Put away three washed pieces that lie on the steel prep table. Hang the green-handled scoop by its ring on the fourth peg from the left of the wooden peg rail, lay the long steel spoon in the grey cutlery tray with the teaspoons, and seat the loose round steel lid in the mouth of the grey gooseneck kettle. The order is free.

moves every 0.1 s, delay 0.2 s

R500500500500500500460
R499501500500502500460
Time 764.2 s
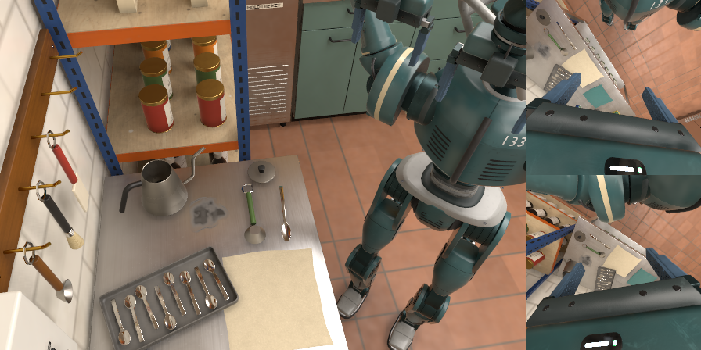C553 R556629424500600500580500440108e545611488 L582621373500600501580501441110e646602359

R498503499500505500460
R495506499501512499460e498501501
R492509498501520499460e494503500
R489514497501528499468e492504501
R486518496501536499500e492505502
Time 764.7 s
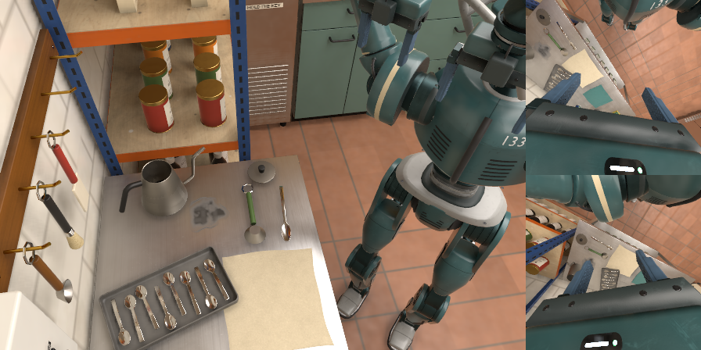C553 R554632423501600501565500424070e544611488 L582621373500600501580501441110e646602359

R484520495501542498500e497504504
R482522494501546497500e495506504
R482523494500547497500e496506505
R481523494500548497500e492508505
R481523494500548498500e496507506
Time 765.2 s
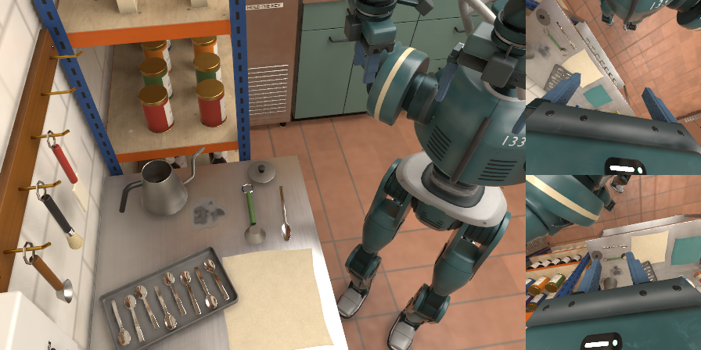C553 R546642421505600500501500400045e542614490 L582621373500600501580501441110e646602359

R481523493499548498500e494508506
R481523493498548498500e497507507
R481523493498549498500e494508507
R481523493498549499500e495508506
R480522493498548499500e495508506
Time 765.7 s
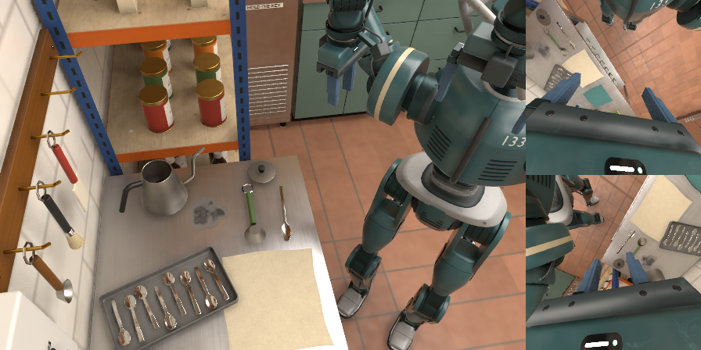C553 R536654417507599493424500435045e539618493 L582621373500600501580501441110e646602359

R479522493497548499500e495508505
R479523494497548500500e497506504
R479526496497547500500e497506504
R478528499497546501500e500503504
R477531502497545502500e498506506
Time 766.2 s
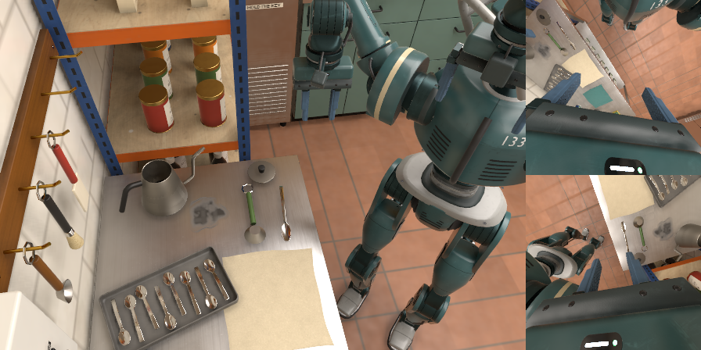C553 R525666414498599485401501515045e537621495 L582621373500600501580501441110e646602359

R477535506497543502500
R477539510497540502500e501505506
R476541514497538503500e500505506
R476543517497535504500
R476546520498532504500e502498500
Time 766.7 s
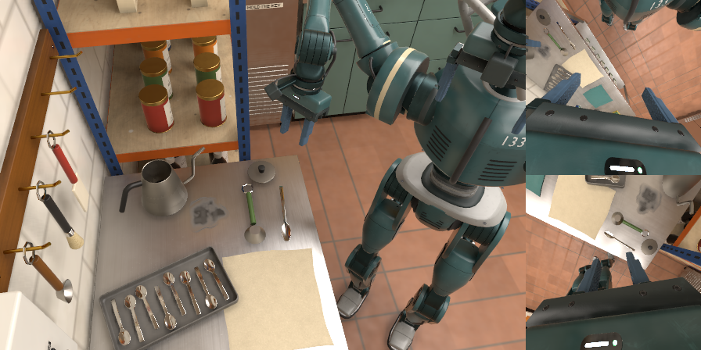C553 R513685418484598487438500578045e536624498 L582621373500600501580501441110e646602359

R477548523499529505500e494505502
R477549525499527505500
R477550526499526505500
R478550528500526504500
R482549528500524504500
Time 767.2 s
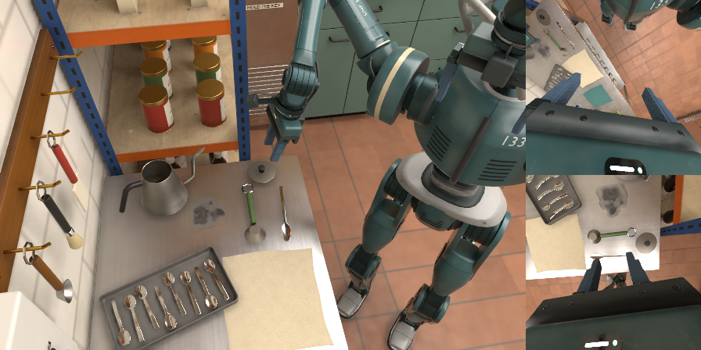C553 R500710429471596495485500599045e534625497 L581621373500600501580501441110e646602359

R486548529500521504500
R493547529501516503500
R499545529501512502500
R505541528501508502500
R509537527500505501500
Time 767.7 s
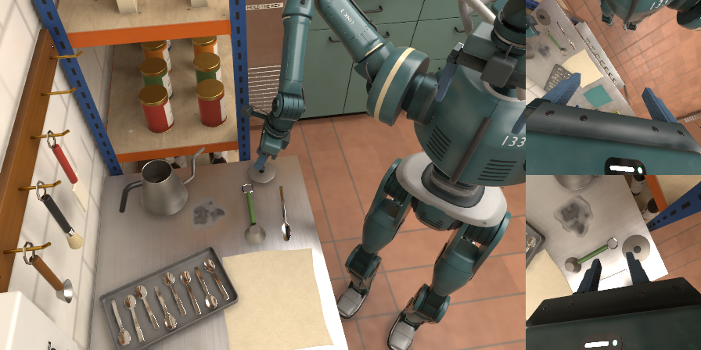C553 R494735444466594506519500598045e524632494 L581621373500600501580501441110e646602359

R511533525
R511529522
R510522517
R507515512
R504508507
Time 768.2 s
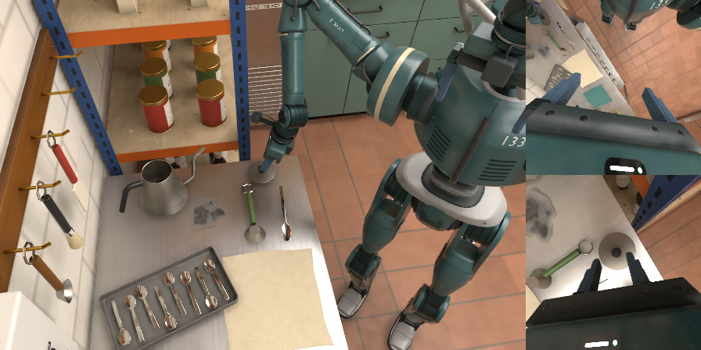C553 R499752456465593508523501597045e520640496 L582621373500600501580501441110e646602359

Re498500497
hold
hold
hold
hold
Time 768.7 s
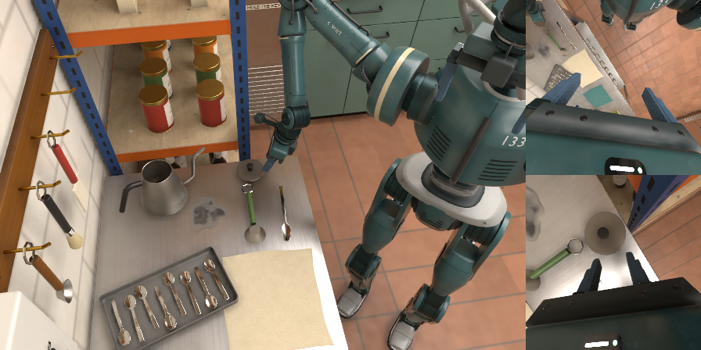C553 R500754458465593508523500597045e520641496 L582621373500600501580501441110e646602359

R495500500
R489500500
R480501501
R474502502
R475508502
R480514502
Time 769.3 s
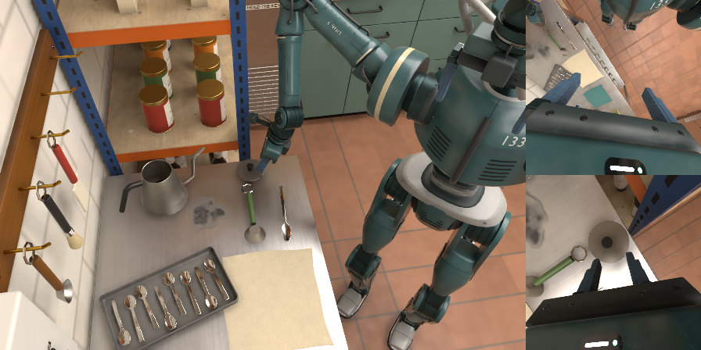C553 R493754458465593508523500597045e519641495 L582621373500600501580501441110e646602359

R487515501
R493512501
hold
R500502500
R500500500
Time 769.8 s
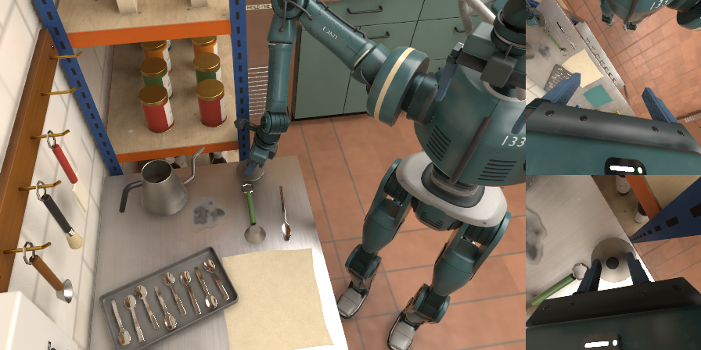C553 R487760459466594508523500597045e516647495 L582621373500600501580501441110e646602359

hold
R500500500500500500460
R500500500500500500460
R500500500500500500460
hold
hold
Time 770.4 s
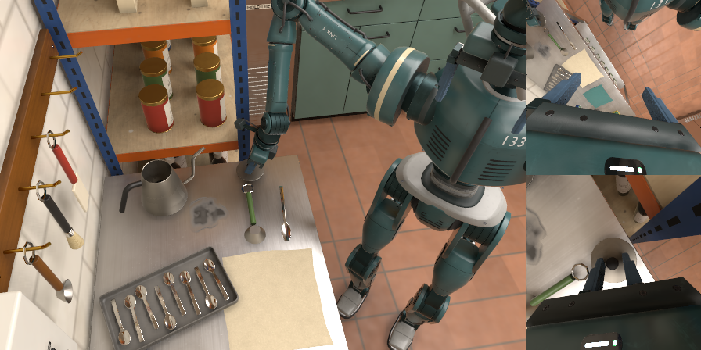C553 R487760459465593508523500597023e516647495 L582621373500600501580501441110e646602359

hold
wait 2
R499495500
R498488499
R497476497
R496465495e513468493
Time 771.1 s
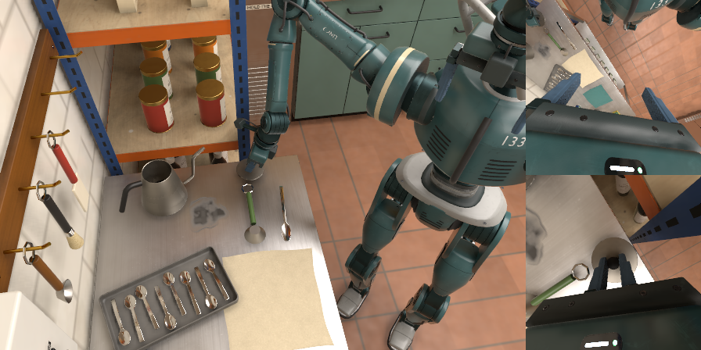C553 R486758459465593508523500597020e517645495 L581621373500600501580501441110e646602359

R492452493500501500500e519458489
R486444490501503500500e523455486
R476443485501506501500e520465486
R467449480500509501500e509481488
R458462474500513500500e490500487
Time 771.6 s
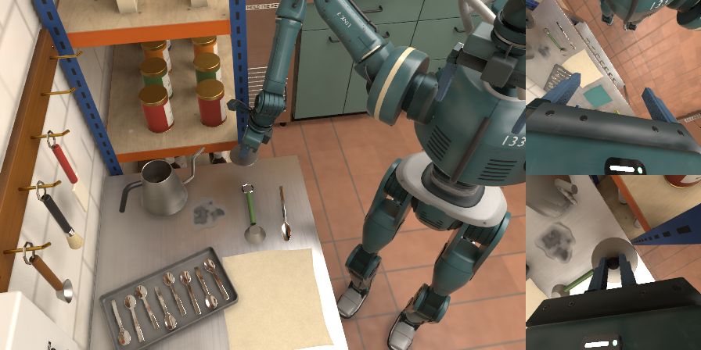C553 R481733454465593510527500596020e526626490 L582621373500600501580501441110e646602359

R451476470500517500500e474514481
R448491469500519500500e464524473
R446499469500519501500e463525464
R448503470500519501500e466524456
R450505472500518501500e472522450
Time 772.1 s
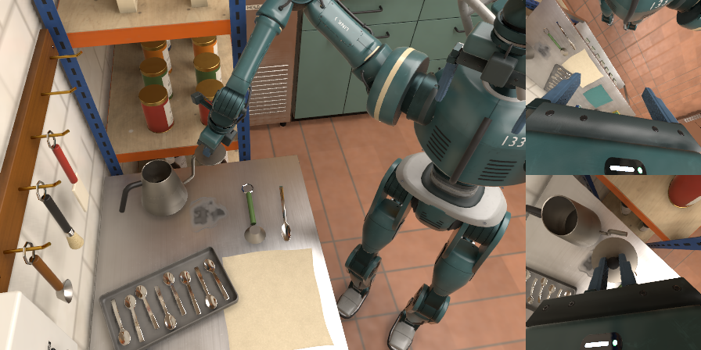C553 R456722439470593520554499584020e514632478 L581621373500600501580501441110e646602359

R457505475499516501500
R465504479499513501500
R476502486500508502500
R485501491500505502500
R492500496
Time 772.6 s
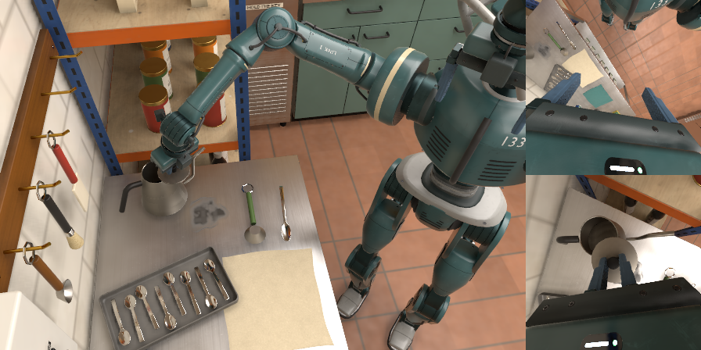C553 R437724428477594527574499568020e503642456 L581621373500600501580501441110e646602359

hold
hold
hold
R496499504
R491499508
R484500514
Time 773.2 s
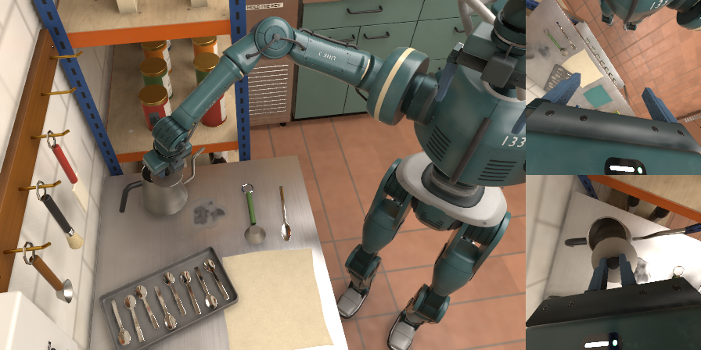C553 R434724427476593527575500566020e503643453 L582621373500600501580501441110e646602359

R479502517
R482506515
R488510509
R495512504
R498512502
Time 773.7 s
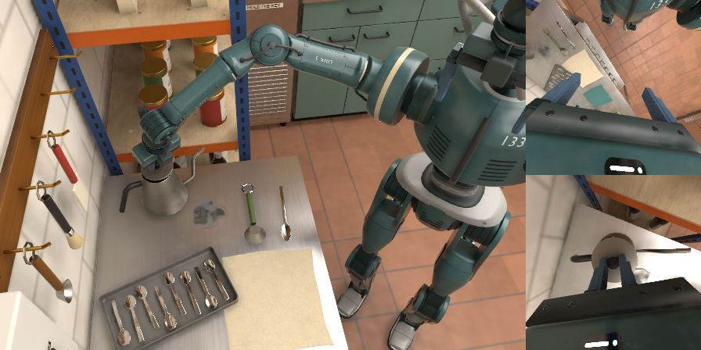C553 R426726434476593527575500566020e501649453 L581621373500600501580501441110e646602359

R500509500
R500506500
hold
R501503500
hold
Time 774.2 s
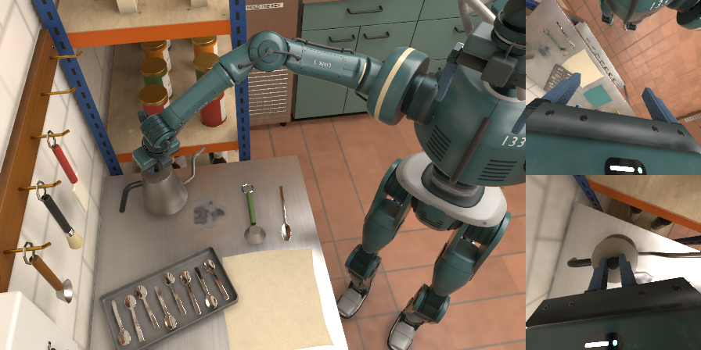C553 R426730434476593527575501566020e500651452 L582621373499600501580501441110e646602359

hold
R500500500500500500500
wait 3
R499501500500500500525
hold
hold
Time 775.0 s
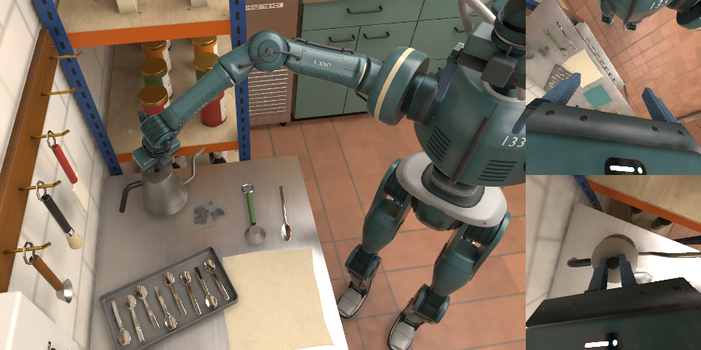C553 R426730434476593527575501566023e500651452 L582621373500600501580501441110e646602359

hold
hold
hold
R501498500
R502494499
R503487497500500499500
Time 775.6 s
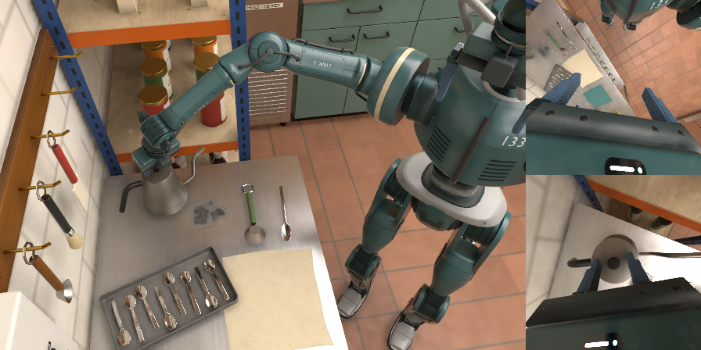C553 R425730434476593527575501566045e500651453 L582621373500600501580501441110e646602359

R505475494
R509465492500501499500
R517461491498503498500
R528467492496505497500
R539481495494508495500
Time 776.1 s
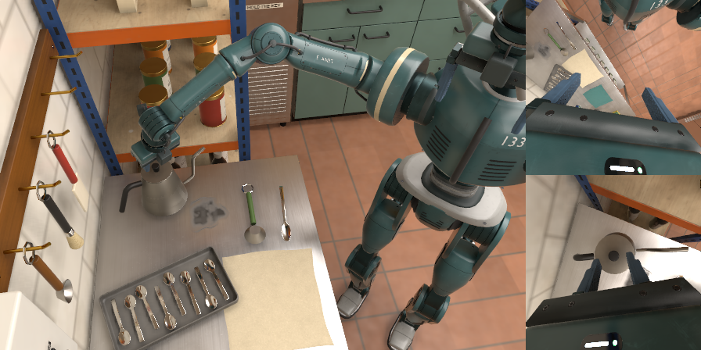C553 R430717431478594526576500565045e503643455 L582621373500600501580501441110e646602359

R549496498491510493500
R558509500488513491500
R564516500487515491500e512503550
R566518500486515491500e514507551
R564521499486515492500
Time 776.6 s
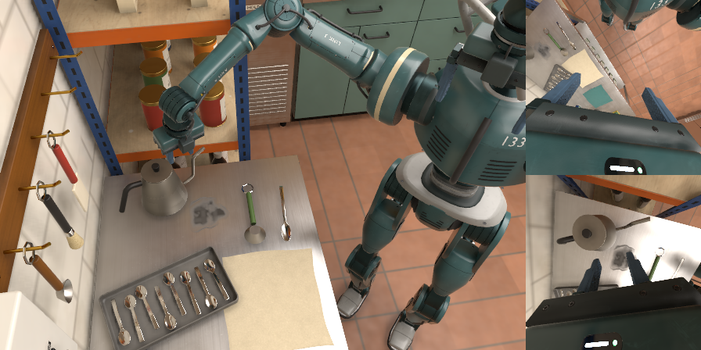C553 R452714430490598514586501552045e510636474 L582621373500600501580501441110e646602359

R559527499486515493500
R550534499488514494500
R539541499491512495500
R527545499494510497500
R517547500496508498500
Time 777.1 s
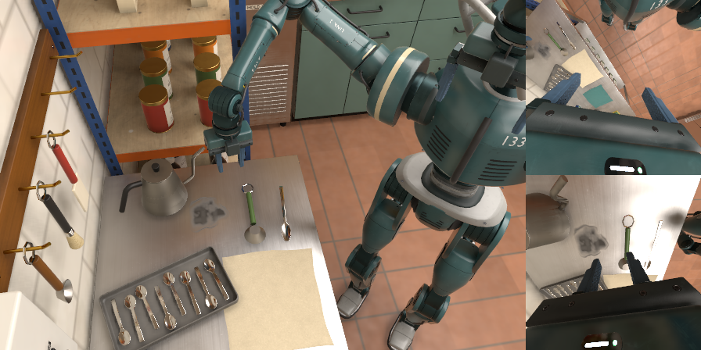C553 R481728429502600492596501528045e516640490 L582621373500600501580501441110e646602359

R509545500497507499500
R504542500498506499500
R501535500499504500500
R500525500500502500500
R500515500
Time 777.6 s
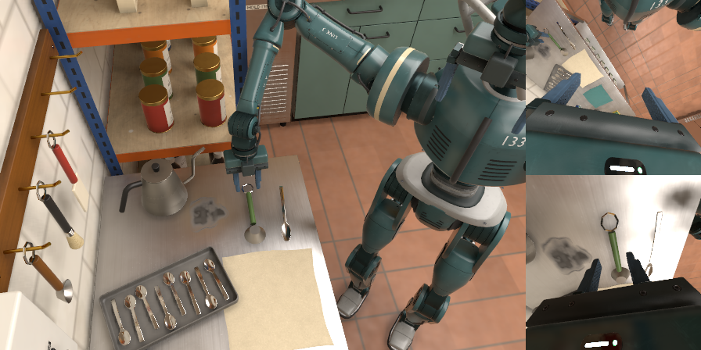C553 R487751429503599486599499515045e511651490 L582621373500600501580501441110e646602359

R500506500500501500500
hold
hold
R500503499
R501507499
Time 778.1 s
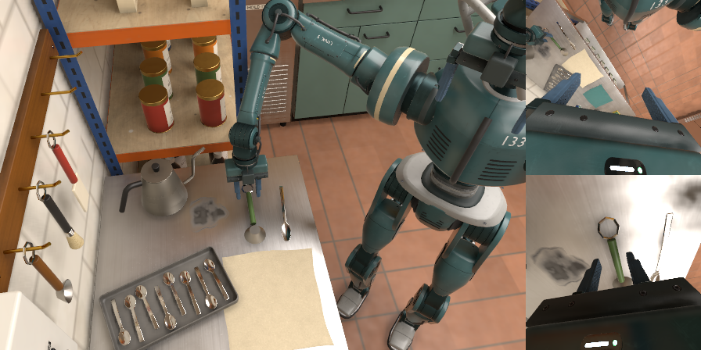C553 R487756429502599486599500513045e510655490 L582621373500600501580501441110e646602359

R502513498
R502515497
R502514497
R501510498
R501505499
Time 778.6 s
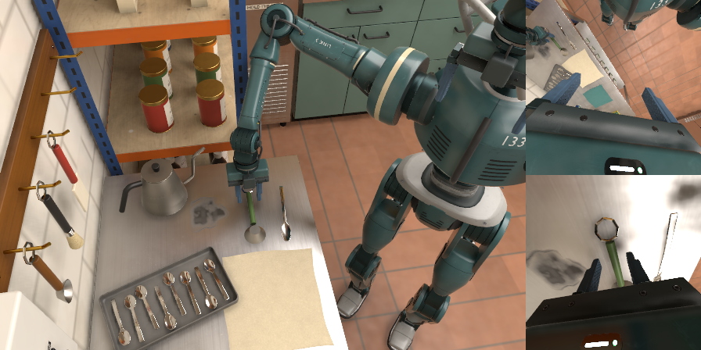C553 R488761428502599486599499513045e509662491 L582621373500600501580501441110e646602359

hold
hold
R500500500500500501460
R500500500500500500460
R500500500500500500460
